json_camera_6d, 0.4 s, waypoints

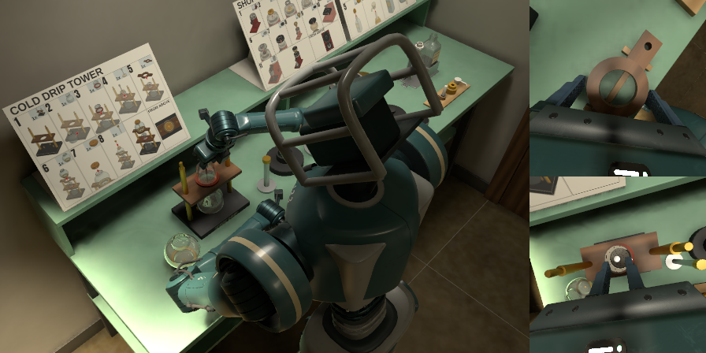R -161 -42 1426, -29 41 87, 71 -51 48, 27. L 46 178 1496, 15 39 91, 92 29 -28, 109. Base. Camera 1244, 0 -68 -74
{"right": {"position": [-0.161, -0.042, 1.426], "rotation": [-0.640, -0.756, 0.141, 0.713, -0.515, 0.476], "gripper": 0.027}, "left": {"position": [0.046, 0.178, 1.496], "rotation": [0.373, -0.874, 0.313, 0.916, 0.292, -0.276], "gripper": 0.109}, "base": [0.000, 0.000, 0.000]}

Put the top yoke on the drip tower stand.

{"right": {"position": [-0.161, -0.041, 1.426], "rotation": [-0.641, -0.754, 0.142, 0.713, -0.516, 0.475], "gripper": 0.027}, "left": {"position": [0.047, 0.179, 1.498], "rotation": [0.371, -0.874, 0.313, 0.916, 0.291, -0.276], "gripper": 0.084}, "base": [0.000, 0.000, 0.000]}
